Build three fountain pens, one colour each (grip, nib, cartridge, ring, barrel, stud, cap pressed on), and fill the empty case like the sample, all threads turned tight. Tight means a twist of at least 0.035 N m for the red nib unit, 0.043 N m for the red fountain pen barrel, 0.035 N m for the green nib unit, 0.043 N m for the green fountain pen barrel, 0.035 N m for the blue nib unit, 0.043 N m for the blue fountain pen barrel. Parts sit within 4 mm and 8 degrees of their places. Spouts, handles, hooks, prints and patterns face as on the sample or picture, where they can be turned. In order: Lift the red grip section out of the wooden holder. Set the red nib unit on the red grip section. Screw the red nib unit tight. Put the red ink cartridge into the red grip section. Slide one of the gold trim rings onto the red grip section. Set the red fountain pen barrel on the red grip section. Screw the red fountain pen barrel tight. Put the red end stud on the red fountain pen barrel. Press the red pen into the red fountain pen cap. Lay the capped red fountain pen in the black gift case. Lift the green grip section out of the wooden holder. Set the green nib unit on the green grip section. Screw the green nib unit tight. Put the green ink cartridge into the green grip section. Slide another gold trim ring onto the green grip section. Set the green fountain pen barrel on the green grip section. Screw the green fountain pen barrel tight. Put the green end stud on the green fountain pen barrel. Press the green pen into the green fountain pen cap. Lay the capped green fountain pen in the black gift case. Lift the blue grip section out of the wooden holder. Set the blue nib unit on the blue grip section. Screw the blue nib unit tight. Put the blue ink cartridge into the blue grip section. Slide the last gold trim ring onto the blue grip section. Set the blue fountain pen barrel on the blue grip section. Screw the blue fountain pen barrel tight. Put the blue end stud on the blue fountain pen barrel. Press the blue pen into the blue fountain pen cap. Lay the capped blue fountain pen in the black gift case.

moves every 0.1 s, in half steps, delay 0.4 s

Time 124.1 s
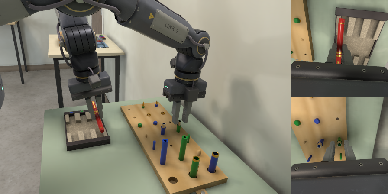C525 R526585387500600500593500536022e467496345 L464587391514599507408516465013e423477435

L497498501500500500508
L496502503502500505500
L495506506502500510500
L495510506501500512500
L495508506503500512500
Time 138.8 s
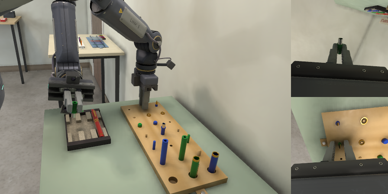C525 R499592421500600500536500407022e454492372 L460560354535500406593513535010e428487436

hold
R497498501500500500478 L498500499
hold
hold
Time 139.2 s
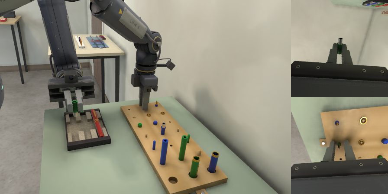C525 R499593421500600500536500407022e454492372 L460559354535500406594500535010e427482412

hold
hold
hold
hold
R498490499
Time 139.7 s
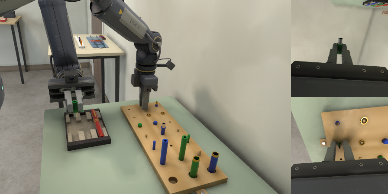C525 R499593421500600500536500407011e454492372 L461559354535500406594500535010e427482412

R498478499
R498456495
R496436489
R491424467
R485426439
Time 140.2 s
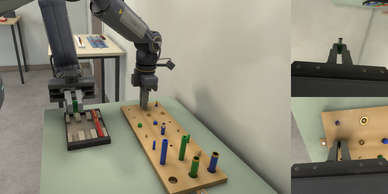C525 R499592421500600500536500407008e454492372 L461559354535500406594500535010e427482412

R483430421
R480440413e486430427
R476444406
R473446407
